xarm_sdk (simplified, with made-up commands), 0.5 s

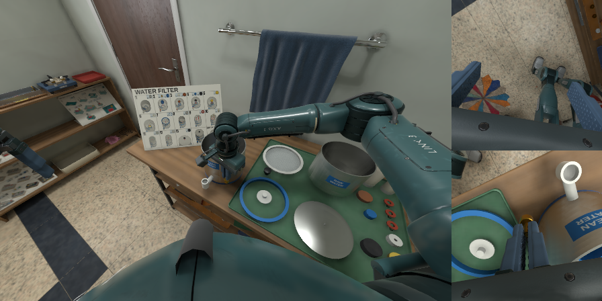R 429 -60 122, 1 0 -100, 77 64 1, 6. L 351 398 304, 1 1 -100, 18 -98 0, 110. Base. Head -8 45. Camera 110 -12 563, 70 -10 -70, -14 -99 0
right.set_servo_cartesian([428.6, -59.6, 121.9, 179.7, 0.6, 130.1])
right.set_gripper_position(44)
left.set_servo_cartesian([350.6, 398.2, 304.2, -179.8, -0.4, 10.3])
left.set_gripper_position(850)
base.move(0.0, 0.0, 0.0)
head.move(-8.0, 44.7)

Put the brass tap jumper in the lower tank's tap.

right.set_servo_cartesian([455.2, 25.0, 120.5, 179.3, 0.2, 129.6])
right.set_gripper_position(3)
left.set_servo_cartesian([350.6, 398.3, 304.2, -179.8, -0.4, 10.3])
